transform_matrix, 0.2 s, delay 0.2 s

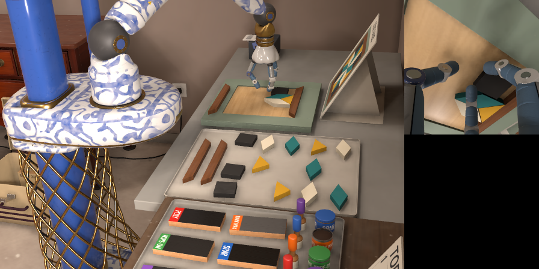R 412 436 849, 1 0 -100, 100 4 1, 39, tips 0 -29 146, 24 14 146, -23 13 146. Base. Camera 718 -1303 1594, -27 84 -46, 96 27 -7
matrix: -0.043 0.999 0.007 0.412 0.999 0.043 0.005 0.436 0.004 0.008 -1.000 0.849; gripper: 0.039; thumb: 0.000 -0.029 0.146; index: 0.024 0.014 0.146; middle: -0.023 0.013 0.146
base: 0.000 0.000 0.000

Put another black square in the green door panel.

matrix: 0.006 1.000 0.006 0.413 1.000 -0.006 0.003 0.437 0.003 0.006 -1.000 0.837; gripper: 0.029; thumb: 0.000 -0.023 0.146; index: 0.019 0.011 0.145; middle: -0.017 0.011 0.145
